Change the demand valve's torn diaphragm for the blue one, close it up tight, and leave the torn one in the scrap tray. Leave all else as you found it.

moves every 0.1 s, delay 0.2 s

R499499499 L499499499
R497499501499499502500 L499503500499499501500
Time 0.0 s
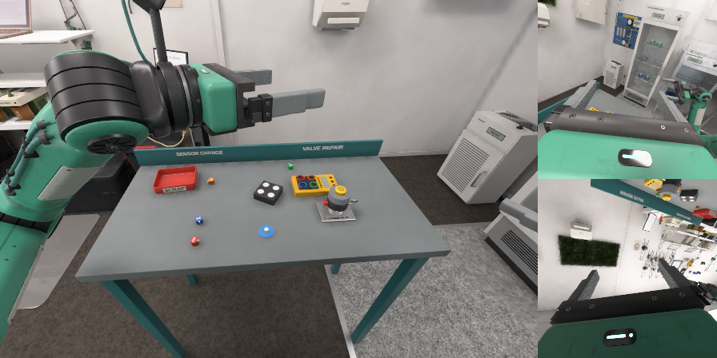C540 R605557317460507591416537460110e628638231 L511526329587507549550495413110e391578317

R494500504497497505500 L500508502498498503500
R487501511493494511500 L501513504496497505500
R480503519489491517500 L501518505494496508500
R471504527484489522500 L500524504492494511500
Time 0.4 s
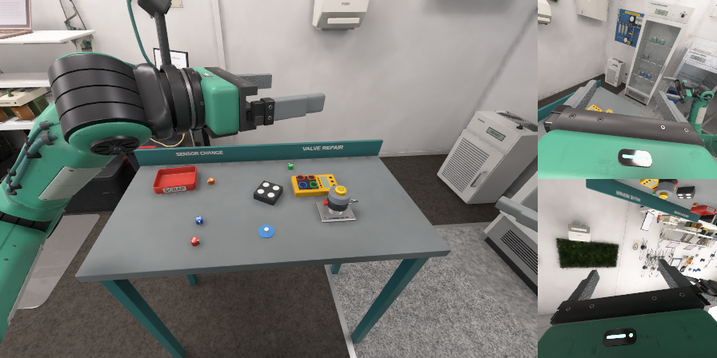C540 R604557318458508590416534458110e628638232 L511527330586509550551495414110e391577317

R463504530479487525500 L499529503489493513500
R455503531474486524500 L499531503488491515500
R451504530471485522474 L498532503487490517500e514482510
R448505527469487519500e523464542 L498533502487490517500e517482510
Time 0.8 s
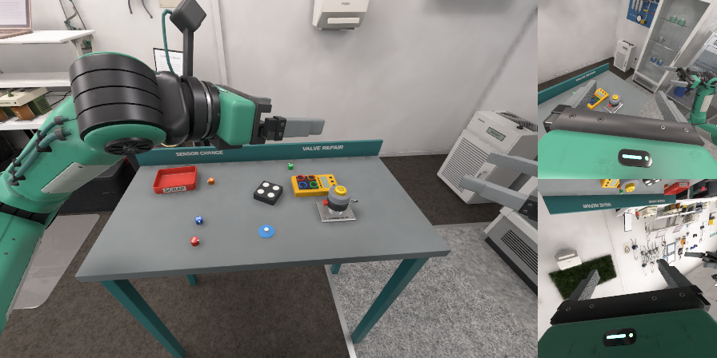C540 R593559329442511580419498441110e634632239 L512537332579527555558493419110e393572318

R446505525466489516500e518462547 L497534502487489517500e517483509
R445506522464491512500e513460552 L497534501488489517500
R445508519463493508500e503464558 L497536501488490516500
R446511516462496504500e491470562 L498536501490492513500
